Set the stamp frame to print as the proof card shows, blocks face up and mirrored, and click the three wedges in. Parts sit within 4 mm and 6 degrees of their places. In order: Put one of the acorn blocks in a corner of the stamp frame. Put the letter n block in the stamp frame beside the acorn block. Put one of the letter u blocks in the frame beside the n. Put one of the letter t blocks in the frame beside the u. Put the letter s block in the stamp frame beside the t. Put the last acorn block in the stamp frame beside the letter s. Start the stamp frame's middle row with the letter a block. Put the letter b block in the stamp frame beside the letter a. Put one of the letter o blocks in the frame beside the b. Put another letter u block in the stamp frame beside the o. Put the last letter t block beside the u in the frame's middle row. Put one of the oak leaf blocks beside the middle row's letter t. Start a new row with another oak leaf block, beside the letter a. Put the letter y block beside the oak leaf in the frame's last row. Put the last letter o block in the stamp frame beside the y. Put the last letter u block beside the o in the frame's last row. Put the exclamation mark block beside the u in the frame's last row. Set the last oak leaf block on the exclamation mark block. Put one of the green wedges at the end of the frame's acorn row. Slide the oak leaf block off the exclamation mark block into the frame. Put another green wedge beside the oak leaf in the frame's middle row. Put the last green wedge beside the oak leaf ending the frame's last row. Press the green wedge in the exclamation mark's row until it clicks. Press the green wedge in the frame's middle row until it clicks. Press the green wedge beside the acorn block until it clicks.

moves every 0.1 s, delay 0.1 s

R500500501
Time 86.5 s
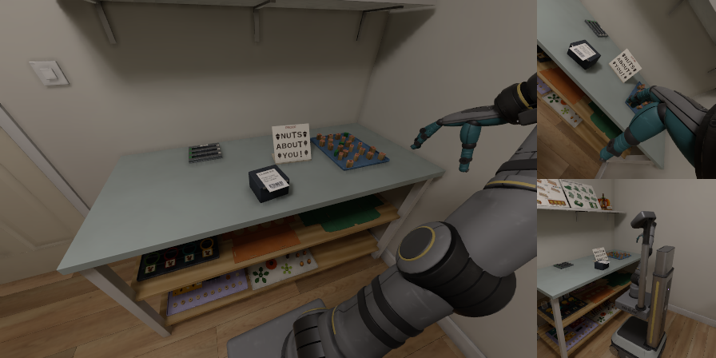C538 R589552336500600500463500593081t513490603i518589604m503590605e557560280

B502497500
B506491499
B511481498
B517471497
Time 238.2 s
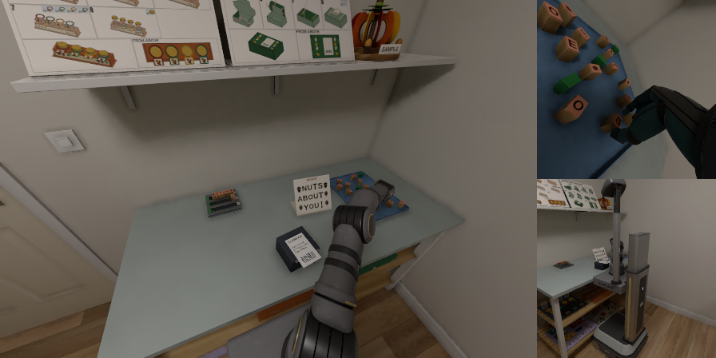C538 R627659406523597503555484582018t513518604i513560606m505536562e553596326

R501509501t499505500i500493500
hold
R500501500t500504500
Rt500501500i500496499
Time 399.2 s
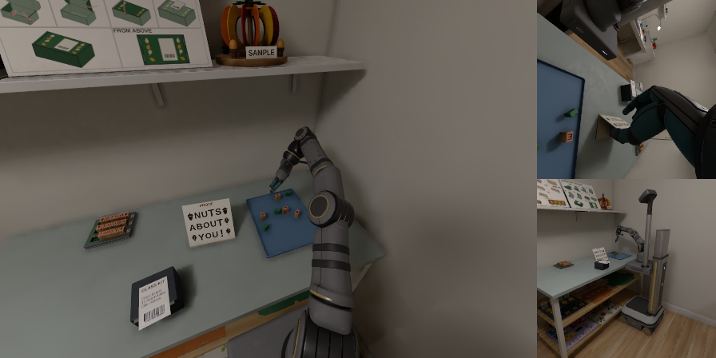C538 R503617384458590510459491409018t512518604i513561605m505536562e536588327

B499450500
B500457500
B500464500
B500471501
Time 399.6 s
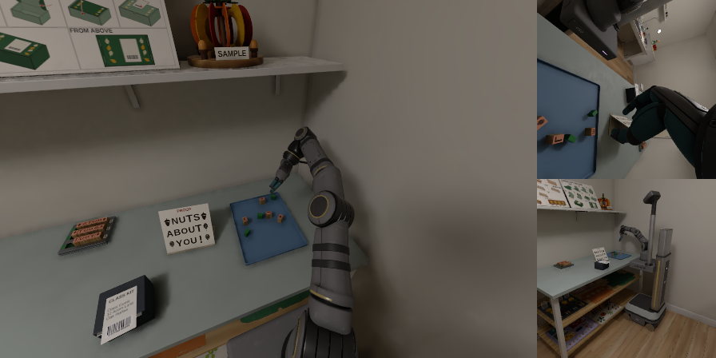C538 R503617384458590510459491409018t512518604i513561605m505536562e535588327

B500478500
B500486500
hold
hold
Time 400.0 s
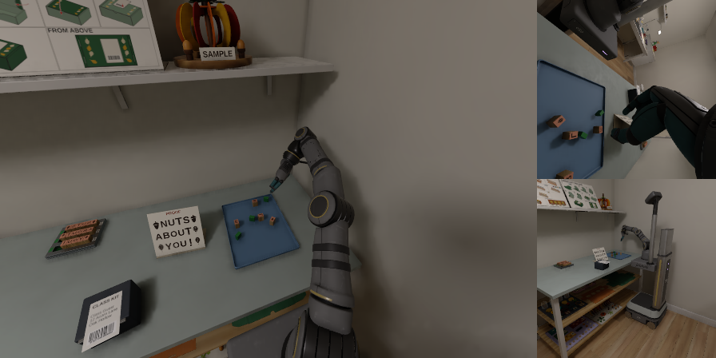C538 R503617384458590510459491409018t512518604i513561605m505536562e536588327

hold
R500507500 B500500500
R501515500
R501527500
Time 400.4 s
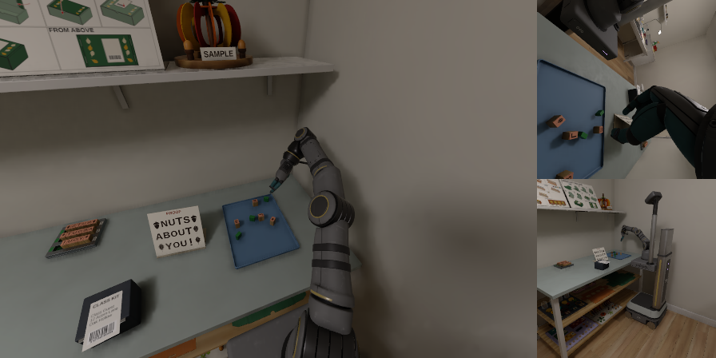C538 R503618384458590510459491409018t512518604i513561605m505536562e537588327

R501537500
R501545499
R501548499
R501549499
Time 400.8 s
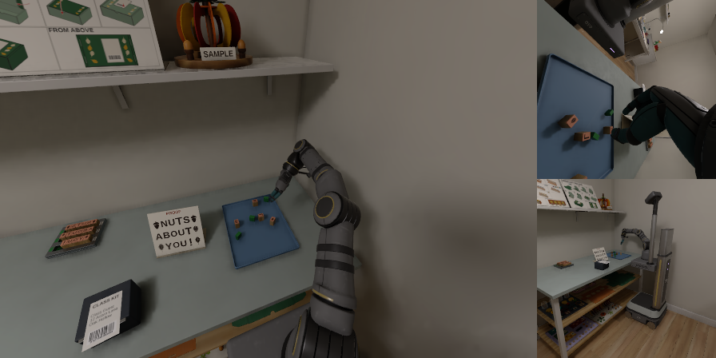C538 R504629384458590510459491409018t512518604i513561605m505536562e540588327

R501549499
R501546500
R501541499500501500500
R500531500
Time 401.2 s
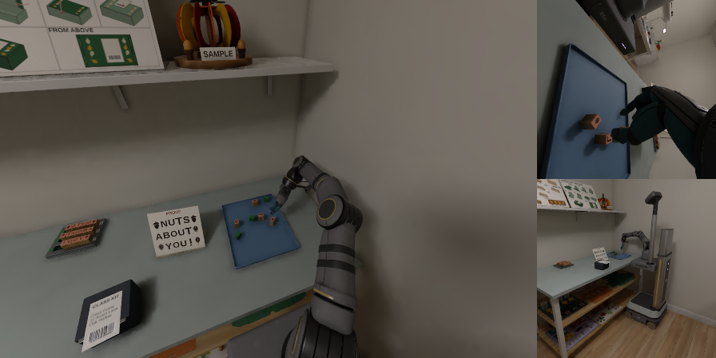C538 R504648384458590510459491409018t512518604i513561605m505536562e543592328

R500522500
R500511500
hold
hold
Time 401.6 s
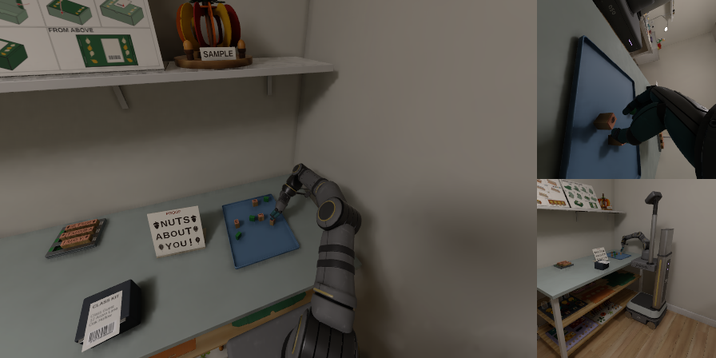C538 R504655383458590510458491410018t512518604i513561605m505536562e544595329

hold
R500500500
hold
R501500500
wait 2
R499508499
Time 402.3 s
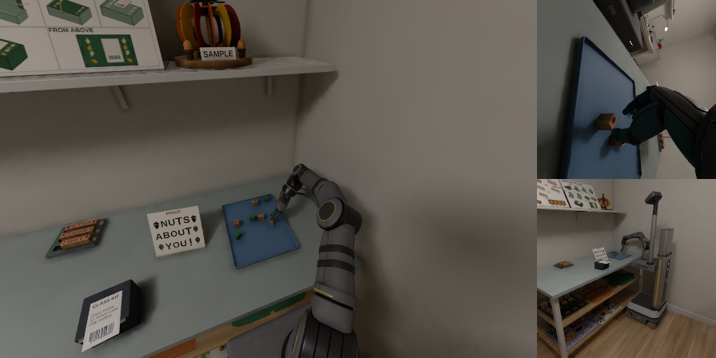C538 R504656383458590511458491410018t512518604i513561605m505536562e544595329

R497516499
R497520498
R497517499t500502500i500499500
R499510499t500504500i500497500
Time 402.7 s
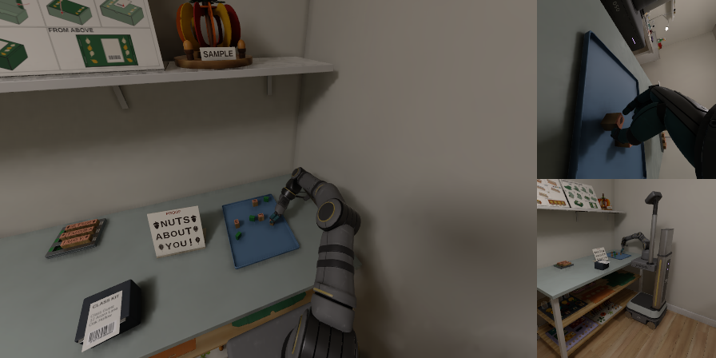C538 R504661383458590510458491410018t512518604i513561605m505536562e544596329

hold
Rt500504500i500497500
Rt500503500i500497500
Rt500503500i500497500
